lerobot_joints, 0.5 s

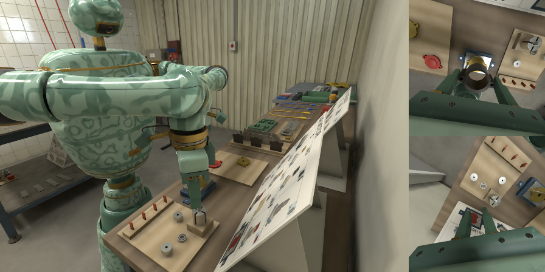R joints 103 26 -99 69 -115 103 -36, 590 -180 158, 0 1 -100, -71 70 0, 24. L joints 94 12 -88 91 122 -111 -65, 460 3 133, 0 0 -100, 0 -100 0, 75. Torso joints 329. Base. Camera 811 -443 433, -53 76 -38, 83 56 -5
{"right_j1.pos": 103.3, "right_j2.pos": 26.1, "right_j3.pos": -99.2, "right_j4.pos": 69.1, "right_j5.pos": -114.8, "right_j6.pos": 103.3, "right_j7.pos": -35.6, "right_grip.pos": 22, "left_j1.pos": 93.6, "left_j2.pos": 12.4, "left_j3.pos": -88.5, "left_j4.pos": 91.4, "left_j5.pos": 122.4, "left_j6.pos": -110.7, "left_j7.pos": -65.3, "left_grip.pos": 68, "t1.pos": 328.8, "forward.pos": 0.0, "left.pos": 0.0, "turn_left.pos": 0.0}

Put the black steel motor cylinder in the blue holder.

{"right_j1.pos": 103.3, "right_j2.pos": 26.1, "right_j3.pos": -99.2, "right_j4.pos": 69.2, "right_j5.pos": -114.8, "right_j6.pos": 103.3, "right_j7.pos": -35.5, "right_grip.pos": 22, "left_j1.pos": 92.1, "left_j2.pos": 12.5, "left_j3.pos": -88.6, "left_j4.pos": 91.4, "left_j5.pos": 120.5, "left_j6.pos": -109.8, "left_j7.pos": -65.8, "left_grip.pos": 59, "t1.pos": 328.9, "forward.pos": 0.0, "left.pos": 0.2, "turn_left.pos": 0.0}
